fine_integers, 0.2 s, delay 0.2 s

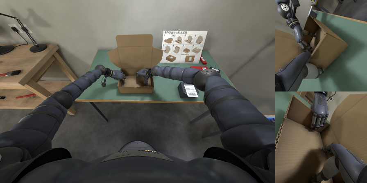R 688 -42 852, 19 -2 -98, 59 80 10, 94, tips 15 -8 124, 21 100 126, 4 102 125, -12 102 122, -28 100 105. L 682 155 849, 41 1 -91, -2 100 0, 5, tips 15 -48 123, 21 -67 124, 4 -69 124, -13 -69 121, -28 -69 109. Base. Head 0 55. Camera 123 -1 1474, 57 0 -82, 0 -100 0
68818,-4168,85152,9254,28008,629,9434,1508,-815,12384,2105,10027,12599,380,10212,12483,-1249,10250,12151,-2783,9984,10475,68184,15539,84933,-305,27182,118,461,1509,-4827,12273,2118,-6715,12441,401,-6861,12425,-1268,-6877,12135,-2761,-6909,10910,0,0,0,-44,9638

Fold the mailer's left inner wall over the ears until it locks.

70215,-4232,85056,9258,27960,608,9399,1498,-774,12410,2099,10123,12624,375,10207,12488,-1246,10266,12148,-2909,10454,10197,69658,15409,84931,-188,27087,89,0,1758,-7082,11154,2067,-5662,12134,413,-6569,12300,-1229,-6698,12070,-2763,-6979,10909,1,0,-1,-49,9630
